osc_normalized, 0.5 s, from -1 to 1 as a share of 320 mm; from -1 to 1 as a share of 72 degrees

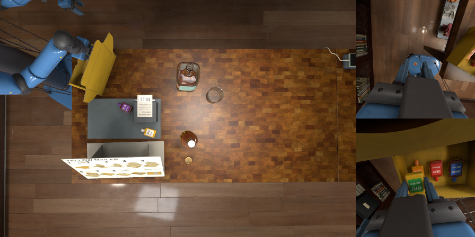R 418 -2 106, 12 8 -99, -31 -94 -11, 43. L 359 219 122, 20 -1 -98, 0 -100 1, 35. Base. Camera 845 -337 1175, 1 2 -100, 100 2 1

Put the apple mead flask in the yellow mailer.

[-0.004, -0.004, -0.128, -0.054, 0.082, 0.000, 0.29, 0.000, 0.000, 0.000, 0.000, 0.000, 0.000, 0.25, 0.000, 0.000, 0.000]
